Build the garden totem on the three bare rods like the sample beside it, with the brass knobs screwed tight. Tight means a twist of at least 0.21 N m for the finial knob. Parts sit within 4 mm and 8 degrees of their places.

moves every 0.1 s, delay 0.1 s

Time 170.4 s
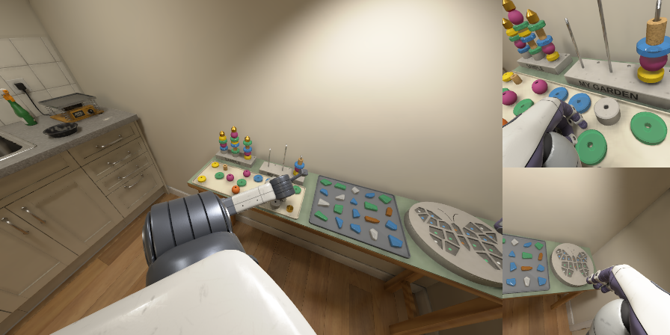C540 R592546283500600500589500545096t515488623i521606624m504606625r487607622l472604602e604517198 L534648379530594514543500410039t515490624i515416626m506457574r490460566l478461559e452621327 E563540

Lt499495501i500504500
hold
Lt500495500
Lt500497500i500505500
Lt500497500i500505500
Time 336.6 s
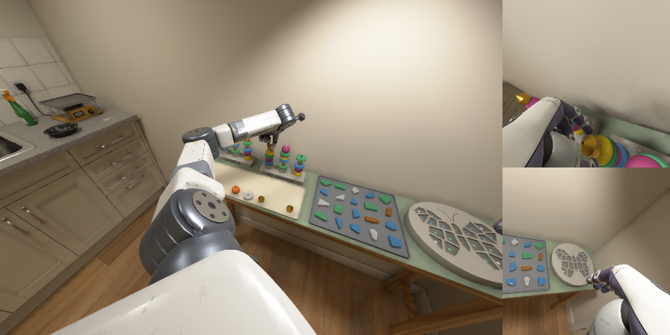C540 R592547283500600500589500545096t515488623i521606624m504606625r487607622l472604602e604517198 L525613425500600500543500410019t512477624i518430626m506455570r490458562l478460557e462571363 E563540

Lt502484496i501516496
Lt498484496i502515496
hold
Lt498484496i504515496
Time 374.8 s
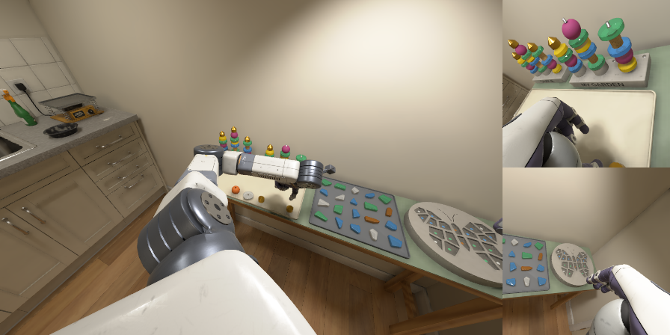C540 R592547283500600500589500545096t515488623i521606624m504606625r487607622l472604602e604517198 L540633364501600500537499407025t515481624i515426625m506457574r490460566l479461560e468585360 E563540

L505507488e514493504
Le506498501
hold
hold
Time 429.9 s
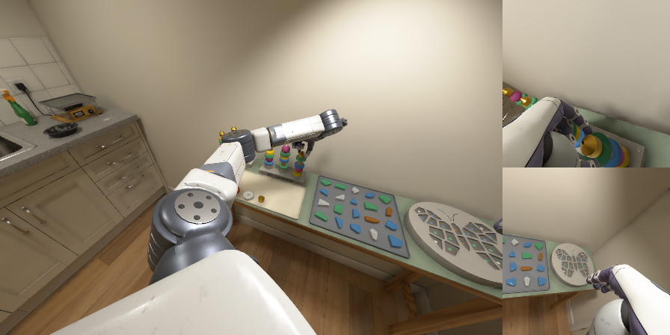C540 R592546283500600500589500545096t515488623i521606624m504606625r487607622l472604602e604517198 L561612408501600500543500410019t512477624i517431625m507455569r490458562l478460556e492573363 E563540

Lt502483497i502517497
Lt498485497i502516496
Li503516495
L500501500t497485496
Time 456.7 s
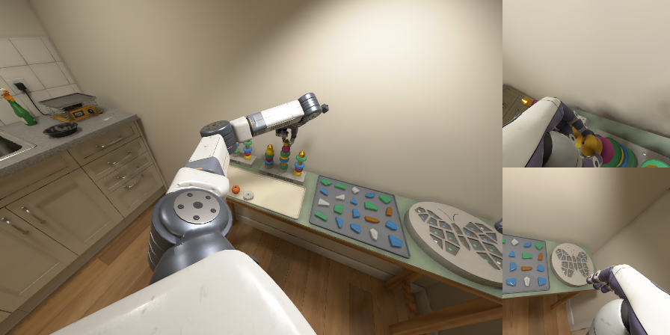C540 R592546283500600500589500545096t515488623i521606624m504606625r487607622l472604602e604517198 L543601416500600500543500410013t517474624i515436626m507455569r490458562l478460556e477567365 E563540

Lt496484496i505516495
Lt496483496i505516495
Lt497482497i504517495
Lt498481497i502517495
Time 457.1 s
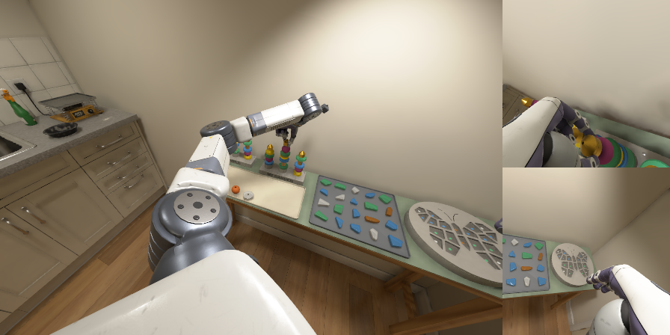C540 R592546283500600500589500545096t515488623i521606624m504606625r487607622l472604602e603517197 L543601416500600500543500410012t511473624i520436626m507455569r490458562l478460556e477567365 E563540

Lt500481497i501518495
Lt502481497
Lt496497500i504503500
Lt495500500i504500500
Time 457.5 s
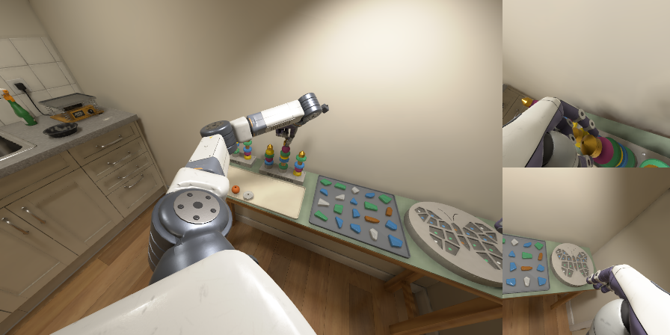C540 R592546283500600500589500545096t515488623i521606624m504606625r487607622l472604602e603517198 L543601416500600500543500410006t503469624i528440626m507455569r490458562l478460556e477567365 E563540

Lt495502499i504498499
Lt500504499i500496499
Lt508508500i493492500
Lt515508500i486492500
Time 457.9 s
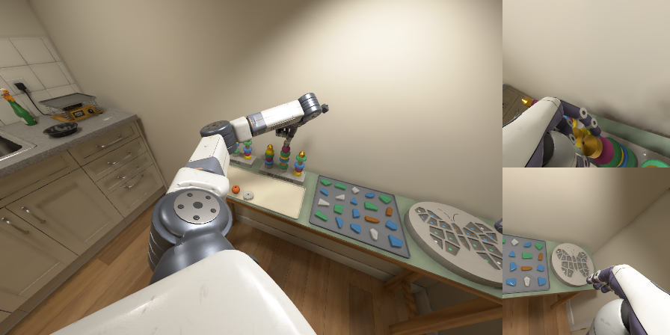C540 R592546283500600500589500545096t515488623i521606624m504606625r487607622l472604602e604517197 L543601416500600500543500410008t498470624i532439625m507455569r490458562l478460556e477567365 E563540

Lt516506500i484495500
Lt511500500i490501500
Lt505492499i496509499
Lt502485497i501515497
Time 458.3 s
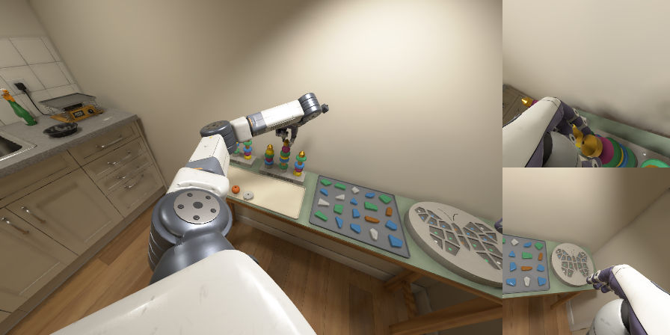C540 R592546283500600500589500545096t515488623i521606624m504606625r487607622l472604602e603517198 L543601416500600500543500410019t516477624i516432626m507455569r490458562l478460556e477567365 E563540

Lt501484496i502516496
Lt497485497
Lt496485496i503515495
Li505516495
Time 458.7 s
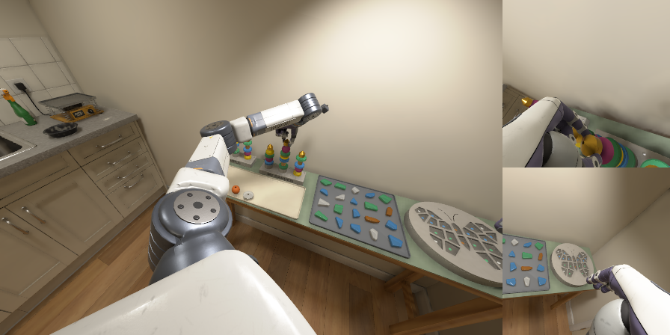C540 R592546283500600500589500545096t515488623i521606624m504606625r487607622l472604602e603517198 L543601416500600500543500410013t516474624i515436626m507455569r490458562l478460556e477567365 E563540

Lt496484496
Lt497482496i505517495
Lt498482497i503517495
Lt499481497i501517495
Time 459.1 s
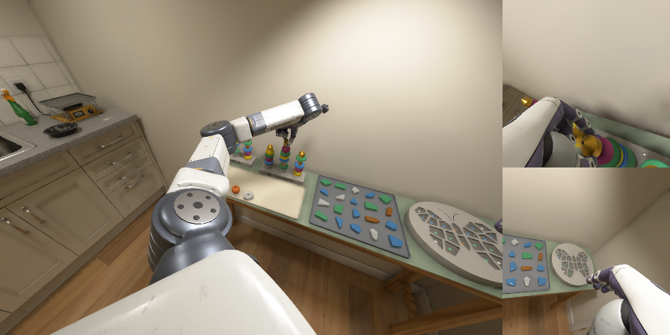C540 R592546283500600500589500545096t515488623i521606624m504606625r487607622l472604602e603517197 L543601416500600500543500410011t508472624i523437626m507455569r490458562l478460556e477567365 E563540

Lt502481497i499517495
Lt503482497i497517495
Lt496499500i504501500
Lt495502500i504498500
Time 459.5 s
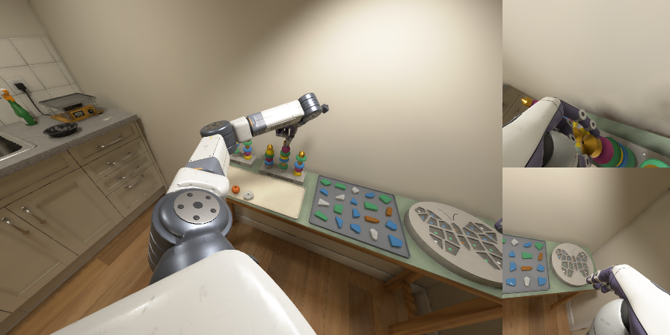C540 R592546283500600500589500545096t515488623i521606624m504606625r487607622l472604602e603517198 L543601416500600500543500410004t502467624i530442626m507455569r490458562l478460556e477567365 E563540

Lt498504500i502496500
Lt504507500i496493500
Lt512508500i488492500
Lt517507500i484493500
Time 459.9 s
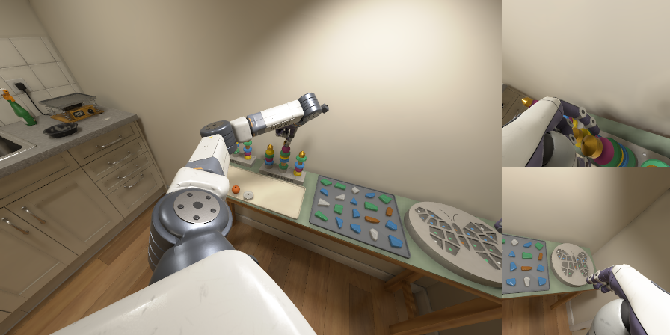C540 R592546283500600500589500545096t515488623i521606624m504606625r487607622l472604602e604517198 L543601416500600500543500410012t501473624i530436626m507455569r490458562l478460556e477567365 E563540

Lt514503500i488498500
Lt508495499i494505499
Lt503487497i500514497
Lt501483496i502517496
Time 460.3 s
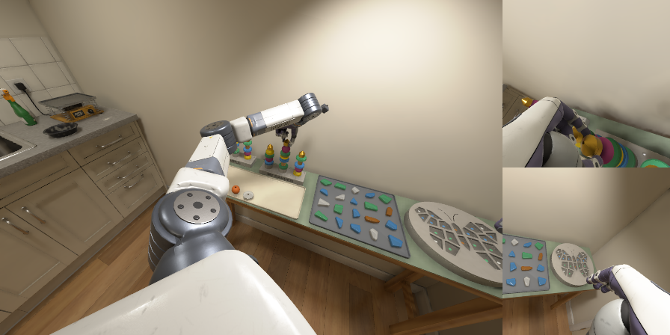C540 R592546283500600500589500545096t515488623i521606624m504606625r487607622l472604602e604517198 L543601416500600500543500410016t517475624i515434626m507455569r490458562l478460556e477567365 E563540

Lt497485497i502516496
L500500500i503515496
Lt496485496i504516495
Lt496484496i505516495
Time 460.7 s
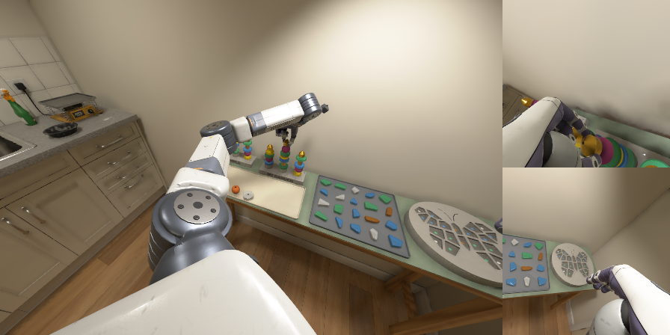C540 R592546283500600500589500545096t515488623i521606624m504606625r487607622l472604602e603517198 L543601416500600500543500410013t515474624i516435626m507455569r490458562l478460556e476567365 E563540

Lt496483496i504517495
Lt497482497i503517495
Lt499481497i502517495
Lt501481497i500517495
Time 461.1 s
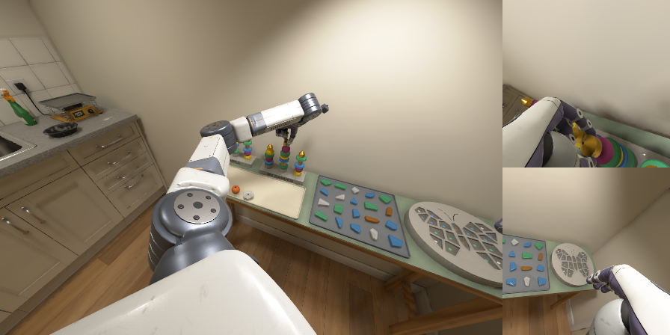C540 R592546283500600500589500545096t515488623i521606624m504606625r487607622l472604602e603517198 L543601416500600500543500410010t507472624i524438626m507455569r490458562l478460556e476567365 E563540

Lt503482497i498517495
Lt496498500i502502500
Lt495501500i503499500
Lt496503500i503497500
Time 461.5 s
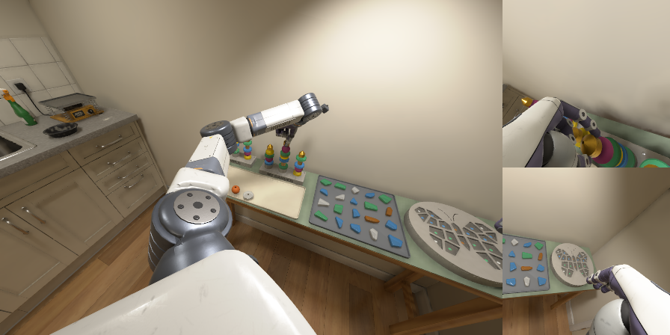C540 R592546283500600500589500545096t515488623i521606624m504606625r487607622l472604602e603517198 L543601416500600500543500410005t501468624i531441626m507455569r490458562l478460556e477567365 E563540

Lt501505500i499495500
Lt509508500i491492500
Lt516508500i485492500
Lt516506500i485495500
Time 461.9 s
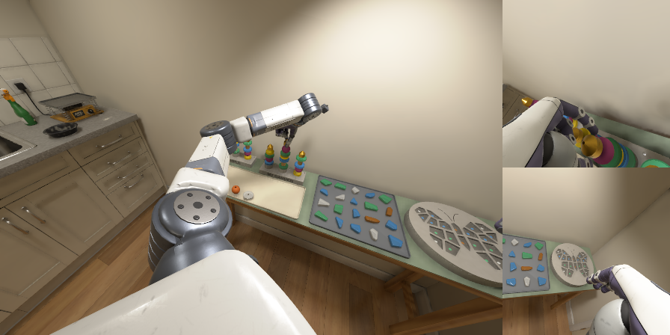C540 R592546283500600500589500545096t515488623i521606624m504606625r487607622l472604602e604517198 L543601416500600500543500410015t504474624i526434626m507455569r490458562l478460556e477567365 E563540

Lt510499499i491502499
Lt505490498i498511498
Lt502484497i502517497
Lt497484497i502516496
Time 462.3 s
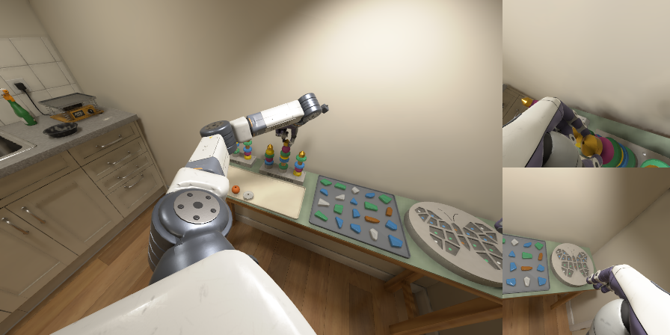C540 R592546283500600500589500545096t515488623i521606624m504606625r487607622l472604602e604517198 L543601416500600500543500410015t517475624i515435625m507455569r490458562l478460556e476567365 E563540

Li503515496
Lt496485496i503515495
Lt496484496i504516495
Lt497483496i504516495
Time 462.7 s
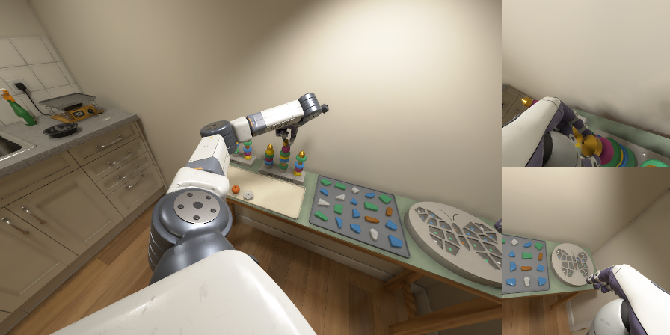C540 R592546283500600500589500545096t515488623i521606624m504606625r487607622l472604602e603517197 L543601416500600500543500410013t514474624i516436626m507455569r490458562l478460556e476567365 E563540

Lt497482496i504517495
Lt499481497i504517495
Lt500481497i502518495
Lt502482497
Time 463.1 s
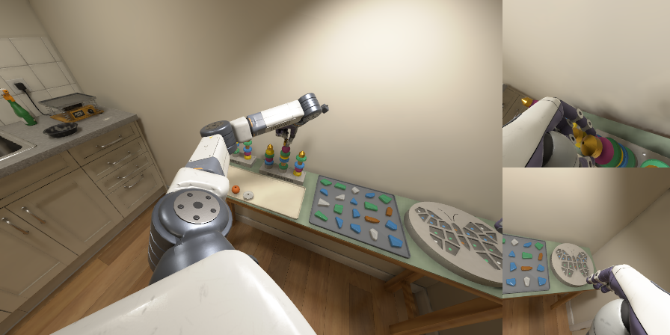C540 R592546283500600500589500545096t515488623i521606624m504606625r487607622l472604602e603517198 L543601416500600500543500410008t505470624i525438626m507455569r490458562l478460556e477567365 E563540

Lt497497500i503503500
Lt496500500i503500500
Lt496502500i504498500
Lt499504500i501497499
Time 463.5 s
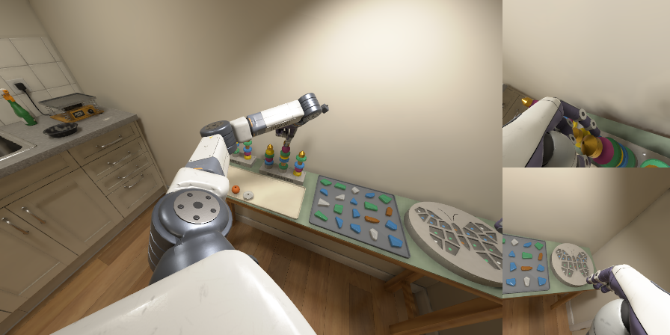C540 R592546283500600500589500545096t515488623i521606624m504606625r487607622l472604602e603517198 L543601416500600500543500410006t499469624i531440626m507455569r490458562l478460556e476567365 E563540

Lt506507500i495494500
Lt513508500i487492500
Lt517507500i484494500
Lt513502500i489499500
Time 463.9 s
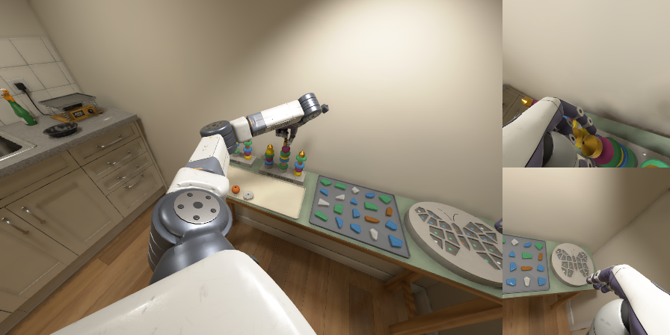C540 R592546283500600500589500545096t515488623i521606624m504606625r487607622l472604602e603517198 L543601416500600500543500410017t508476624i523433626m507455569r490458562l478460556e476567365 E563540

Lt507494499i496507499
Lt502486497i500514497
Lt501483496i502517496
Lt497485497
Li503516496
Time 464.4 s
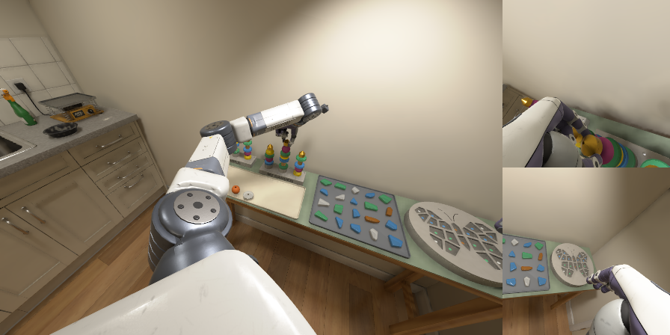C540 R592546283500600500589500545096t515488623i521606624m504606625r487607622l472604602e603517198 L543601416500600500543500410014t517474624i515435626m507455569r490458562l478460556e476567365 E563540

Lt496484496i504516495
Lt496483496i505516495
Lt496482496i505517494
Lt497481496
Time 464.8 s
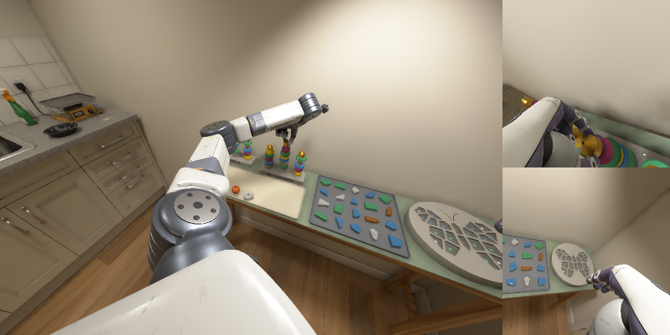C540 R592546283500600500589500545096t515488623i521606624m504606625r487607622l472604602e603517198 L543601416500600500543500410013t511473624i520436626m507455569r490458562l478460556e477567365 E563540

Lt499481497i501517495
Lt501481497i499518495
hold
Lt497499500i503502500
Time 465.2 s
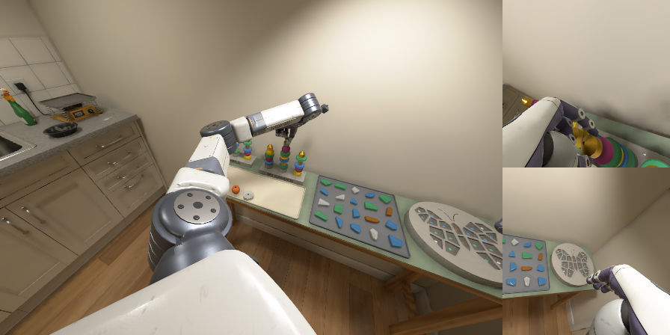C540 R592546283500600500589500545096t515488623i521606624m504606625r487607622l472604602e603517198 L543601416500600500543500410005t502468624i528440626m507455569r490458562l478460556e477567365 E563540

Lt496503500i504499499
Li503498499
Lt503506500i498495499
Lt511509500i490492500
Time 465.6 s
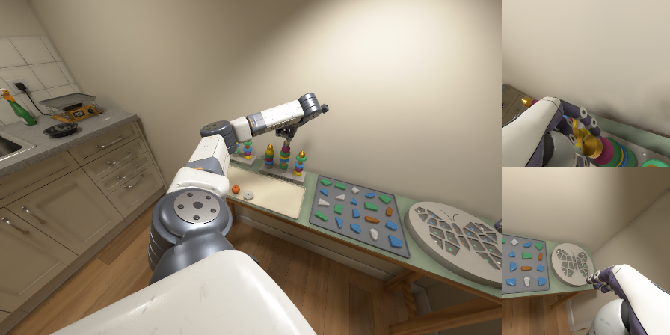C540 R592546283500600500589500545096t515488623i521606624m504606625r487607622l472604602e603517198 L543601416500600500543500410007t498470624i532439625m507455569r490458562l478460556e476567365 E563540

Lt517508500i484492500
Lt515504500i486497500
Lt509497500i493504500
Lt503489498i499512498
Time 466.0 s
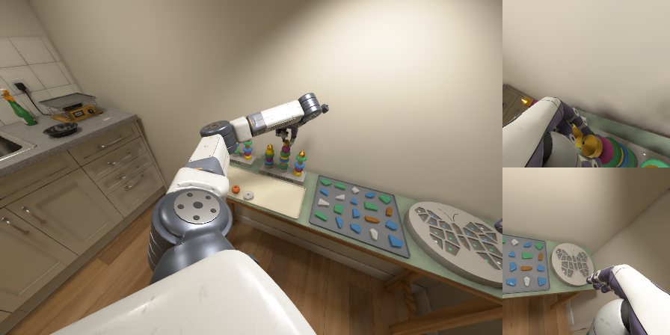C540 R592546283500600500589500545096t515488623i521606624m504606625r487607622l472604602e603517198 L543601416500600500543500410019t516477624i516432625m507455569r490458562l478460556e476567365 E563540

Lt501484497i502517497
Lt497485496i502516496
L500500500i503515496
Lt497485496i504515495
Lt497484496i505516495
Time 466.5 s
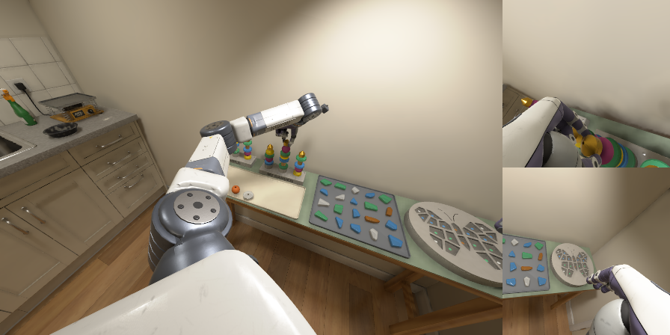C540 R592546283500600500589500545096t515488623i521606624m504606625r487607622l472604602e603517197 L543601416500600500543500410013t516474624i515436626m507455569r490458562l478460556e476567365 E563540

Lt496483497i504516495
Lt497482497i504517495
Lt498481497i502517495
Lt500481497i501518495
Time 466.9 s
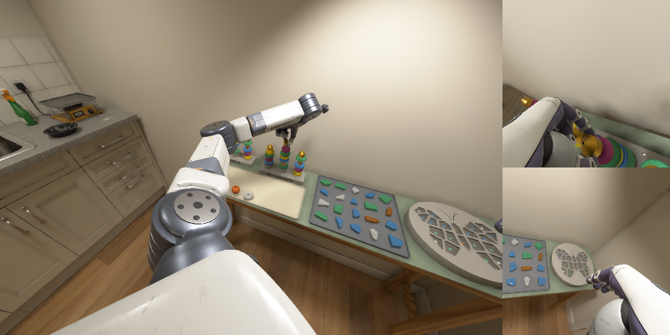C540 R592546283500600500589500545096t515488623i521606624m504606625r487607622l472604602e603517198 L543601416500600500543500410011t509472624i523437626m507455569r490458562l478460556e477567365 E563540

Lt502482497i498517495
Lt497497500i503503500
Lt496501500i503499500
Lt496502500i503498500
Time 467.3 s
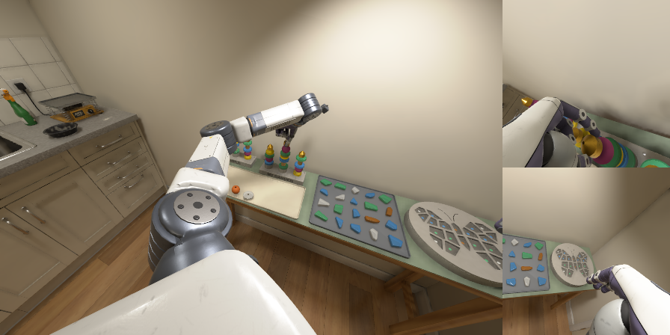C540 R592546283500600500589500545096t515488623i521606624m504606625r487607622l472604602e603517198 L543601416500600500543500410004t501468624i530441626m507455569r490458562l478460556e477567365 E563540

Lt500504500i500496500
Lt508508500i493492500
Lt515509500i486492500
Lt516506500i484494500
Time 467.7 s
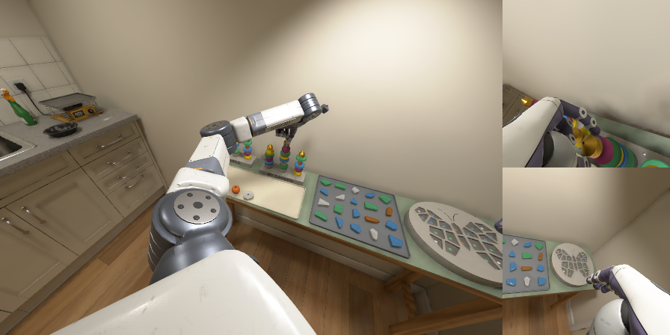C540 R592546283500600500589500545096t515488623i521606624m504606625r487607622l472604602e604517198 L543601416500600500543500410011t501472624i530437626m507455569r490458562l478460556e477567365 E563540

Lt511500499i490501499
Lt505492498i496509498
Lt502485497i501516497
Lt501484497i502516497
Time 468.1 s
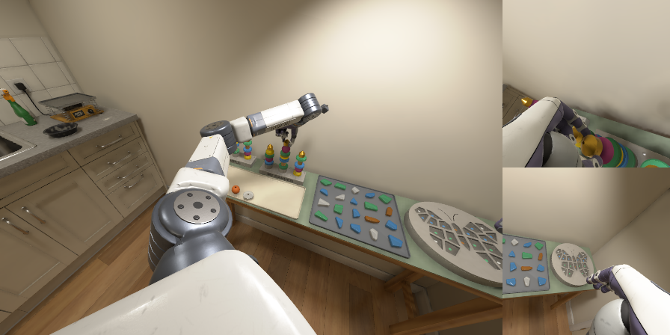C540 R592546283500600500589500545096t515488623i521606624m504606625r487607622l472604602e603517198 L543601416500600500543500410016t517475624i515434625m507455569r490458562l478460556e476567365 E563540

Lt497485497i502515496
Li503515495
Lt496484496i504516495
Lt496483496i505516495
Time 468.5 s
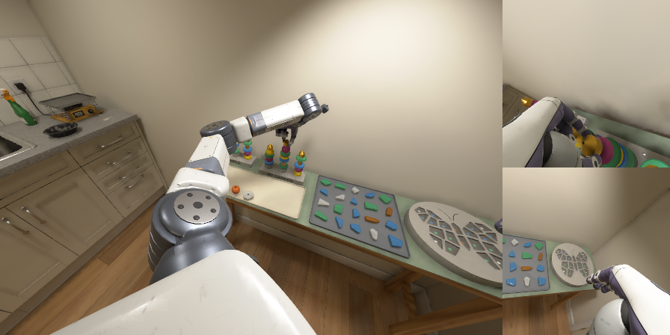C540 R592546283500600500589500545096t515488623i521606624m504606625r487607622l472604602e603517198 L543601416500600500543500410013t516474624i515436626m507455569r490458562l478460556e476567365 E563540

Lt496482496i505516495
Lt497481497i504517495
Lt499481497i502518495
Lt501481497i499518495
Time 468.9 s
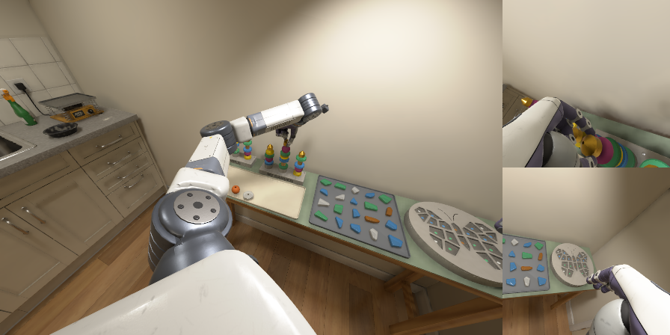C540 R592546283500600500589500545096t515488623i521606624m504606625r487607622l472604602e603517198 L543601416500600500543500410010t508472624i524437626m507455569r490458562l478460556e477567365 E563540

hold
Lt496499500i503501500
Lt495502500i505499500
Lt497503500i503497499
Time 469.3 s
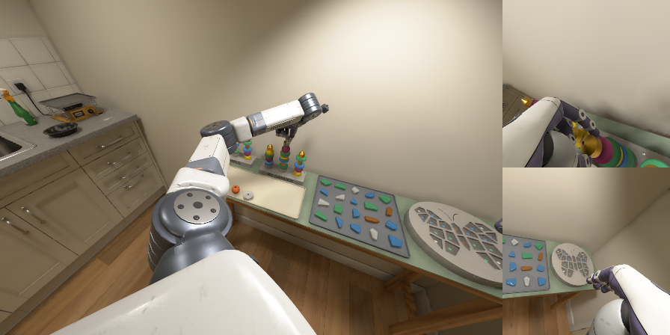C540 R592546283500600500589500545096t515488623i521606624m504606625r487607622l472604602e603517198 L543601416500600500543500410005t502468624i529441626m507455569r490458562l478460556e477567365 E563540

L500501500t504506500i496494500
Lt512508500i488492500
Lt517507500i484493500
Lt514503499i488498499
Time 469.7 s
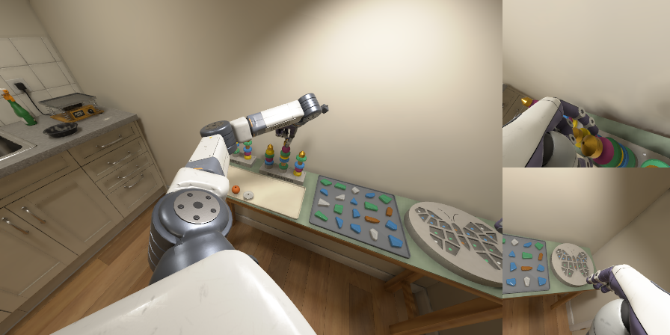C540 R592546283500600500589500545096t515488623i521606624m504606625r487607622l472604602e604517198 L543601416500600500543500410014t504474624i527435626m507455569r490458562l478460556e477567365 E563540

Lt507496499i494505499
Lt503488498i500513498
Lt501484497i502517497
Lt497485497i502516496
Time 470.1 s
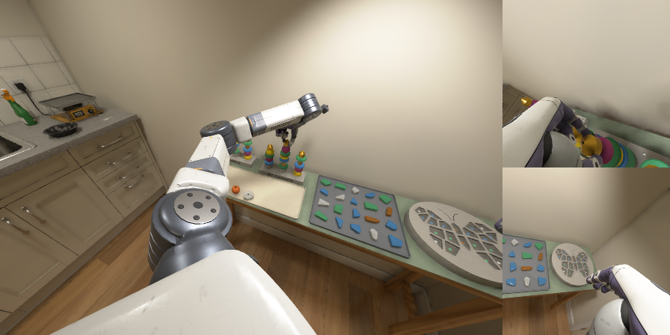C540 R592546283500600500589500545096t515488623i521606624m504606625r487607622l472604602e604517198 L543601416500600500543500410015t517475624i515435625m507455569r490458562l478460556e477567365 E563540

Li503515495
Lt496485496i504516495
Lt496484496
Lt497483496i504516495
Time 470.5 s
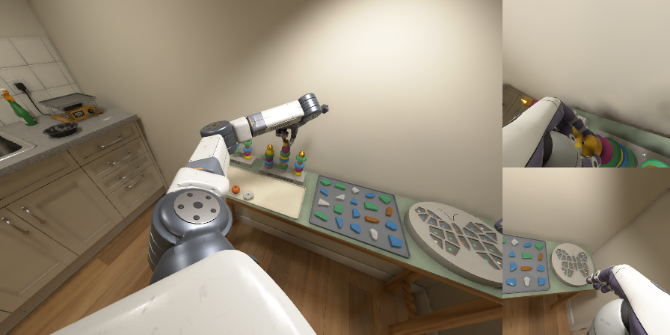C540 R592546283500600500589500545096t515488623i521606624m504606625r487607622l472604602e603517197 L543601416500600500543500410013t514474624i517436626m507455569r490458562l478460556e477567365 E563540

Lt497482497i503517495
Lt498481497i503518495
Lt500481497
Lt502481497i498517495
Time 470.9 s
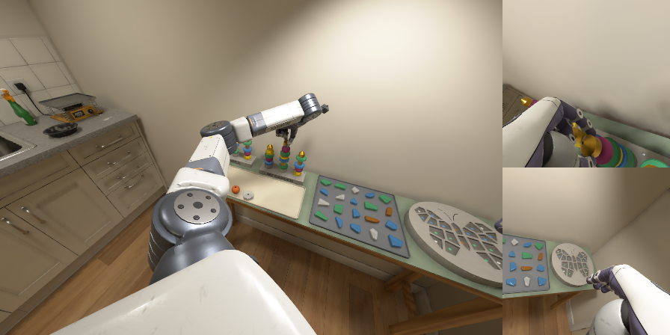C540 R592546283500600500589500545096t515488623i521606624m504606625r487607622l472604602e603517198 L543601416500600500543500410009t506471624i525438626m507455569r490458562l478460556e477567365 E563540

Lt496498500i503502500
Lt495501500i505499500
Lt496502500
Lt501505500i499495500
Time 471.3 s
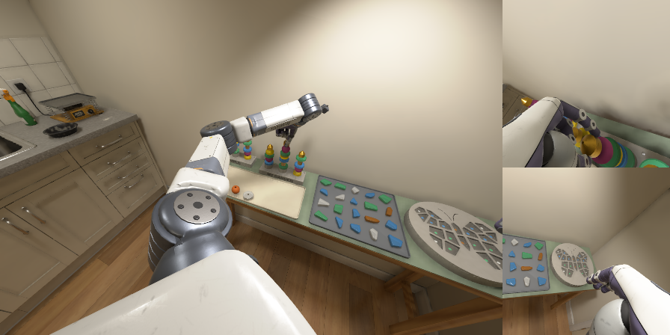C540 R592546283500600500589500545096t515488623i521606624m504606625r487607622l472604602e603517198 L543601416500600500543500410006t500469624i531440626m507455569r490458562l478460556e477567365 E563540

Lt509508500i491492500
Lt516508500i485492500
Lt516506499i485495499
Lt510499499i491502499
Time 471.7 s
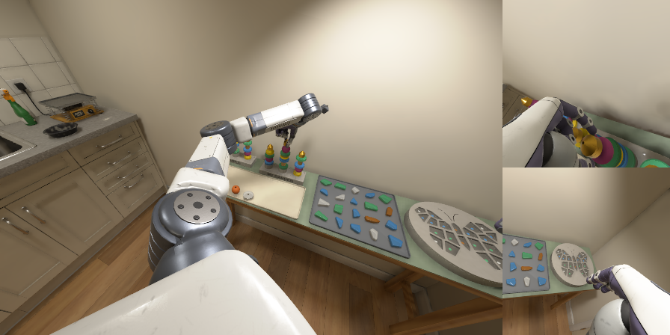C540 R592546283500600500589500545096t515488623i521606624m504606625r487607622l472604602e603517198 L543601416500600500543500410017t507476625i524433626m507455569r490458562l478460556e476567365 E563540

Lt505490498i498510498
Lt501484497i501516497
Lt497485497i502516496
Lt497485497
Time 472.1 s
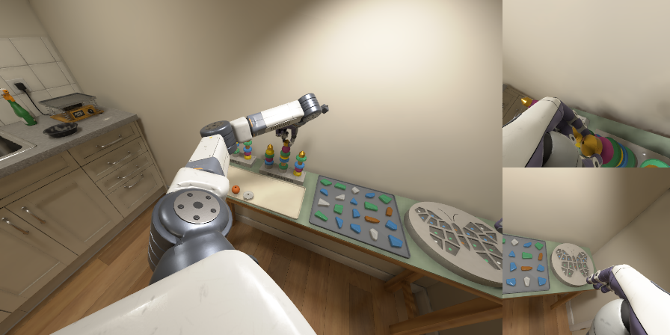C540 R592546283500600500589500545096t515488623i521606624m504606625r487607622l472604602e604517198 L543601416500600500543500410014t517474624i515435625m507455569r490458562l478460556e477567365 E563540

Lt497485497i504516496
Lt497484496i505516495
Lt496483496i505516495
Lt497482496i504517494
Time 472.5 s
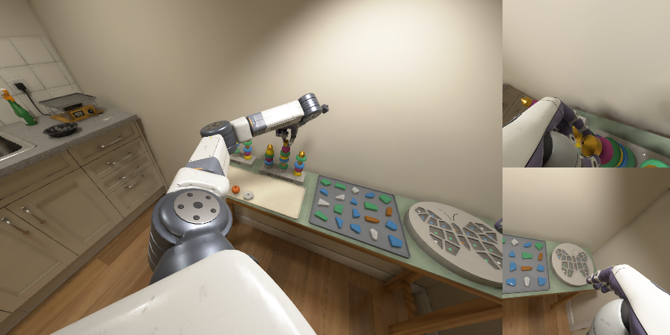C540 R592546283500600500589500545096t515488623i521606624m504606625r487607622l472604602e603517198 L543601416500600500543500410013t513474624i518436626m507455569r490458562l478460556e477567365 E563540

Lt498481497i502517495
Lt500481497i501517495
Lt502482497i498517495
Lt496497500i503503500
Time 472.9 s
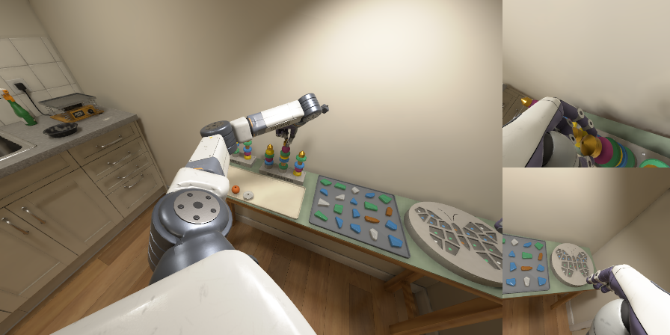C540 R592546283500600500589500545096t515488623i521606624m504606625r487607622l472604602e603517198 L543601416500600500543500410008t504470624i527439626m507455569r490458562l478460556e477567365 E563540

Lt496500500i504500500
Lt495502500i504498500
Lt499503500i501497500
Lt506507500i494493500
